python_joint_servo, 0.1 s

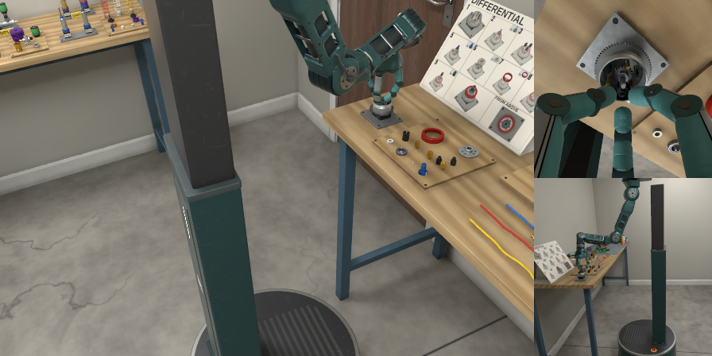R joints -21 19 83 40 -95 103, 442 213 69, 0 0 -100, 25 -97 0, 14, tips 0 -17 152, 13 8 152, -13 7 153. Torso joints 825. Base. Camera -255 -895 830, 23 75 -63, 94 -35 -6
arm.servo_j([-0.364, 0.326, 1.455, 0.696, -1.658, 1.793])
arm.gripper.move(0.014)
arm.move_thumb(0.000, -0.017, 0.152)
arm.move_index(0.013, 0.008, 0.152)
arm.move_middle(-0.013, 0.007, 0.153)
torso.move(0.825)
base.move(0.000, 0.000, 0.000)

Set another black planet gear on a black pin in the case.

arm.servo_j([-0.364, 0.328, 1.487, 0.698, -1.684, 1.815])
arm.gripper.move(0.023)
arm.move_thumb(0.000, -0.019, 0.152)
arm.move_index(0.016, 0.010, 0.152)
arm.move_middle(-0.017, 0.009, 0.153)
